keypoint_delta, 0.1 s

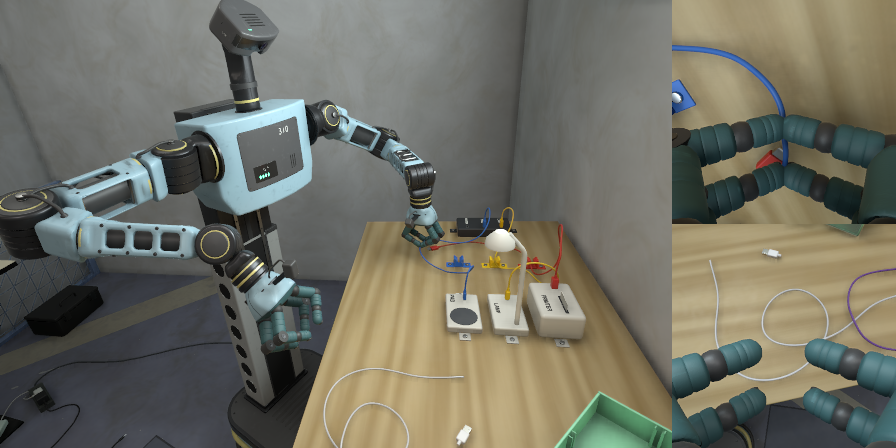R -88 448 504, 61 74 -27, -40 0 -92, 24, tips 19 -20 109, 19 20 109, -19 20 109, -19 -20 109. L 198 585 1015, 4 100 -2, -82 4 58, 0, tips 19 5 110, 19 -6 110, -19 -5 110, -19 6 110. Base. Camera 617, -5 43 90, 99 11 0

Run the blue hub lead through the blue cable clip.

R500500500502500504498500496t500500500i500501500m500501500r500499500 L513483484526500492529495497t500487488i500519482m500519481r500481481 B500500500
